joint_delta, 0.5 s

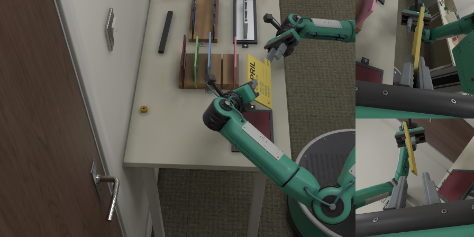R joints -10 17 -12 127 -83 46 -23, 429 -51 156, 37 91 16, 70 -16 -70, 26. L joints 44 37 -38 97 -54 90 -23, 506 113 205, -47 -83 -31, -71 15 69, 6. Torso joints 601. Base. Camera 606 1165 1345, 8 -62 -78, -100 -6 -5

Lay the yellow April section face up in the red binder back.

R533490472493471493526500 L499499500499500500499495 B500500500
